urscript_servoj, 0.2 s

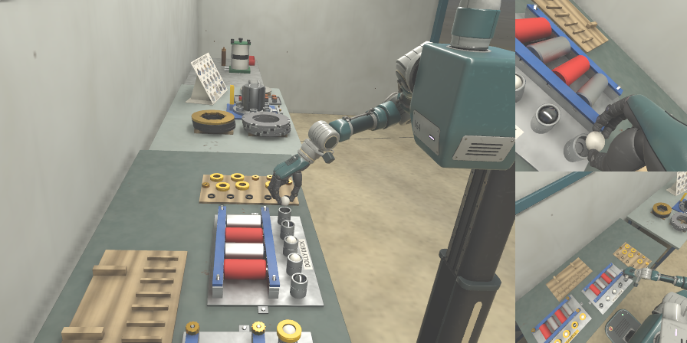R joints -37 54 5 127 31 -46 24, 344 -285 93, 0 0 -100, 99 17 0, 22, tips 15 28 124, 24 66 126, 6 64 124, -10 43 56, -22 42 51. Torso joints 872. Base. Camera 495 815 693, -5 -91 -42, -100 3 5
servoj([-0.6515, 0.9464, 0.0910, 2.2127, 0.5351, -0.7996, 0.4106])
rq_move(196)
set_thumb([0.015, 0.028, 0.124])
set_index([0.024, 0.066, 0.126])
set_middle([0.006, 0.064, 0.124])
set_ring([-0.010, 0.043, 0.056])
set_little([-0.022, 0.042, 0.051])
set_torso([0.872])
set_base([0.000, 0.000, 0.0000])

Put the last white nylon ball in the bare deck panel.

servoj([-0.6493, 0.9339, 0.0700, 2.2037, 0.5155, -0.7943, 0.4026])
rq_move(235)
set_thumb([0.016, 0.039, 0.122])
set_index([0.023, 0.059, 0.124])
set_middle([0.006, 0.060, 0.123])
set_ring([-0.010, 0.042, 0.056])
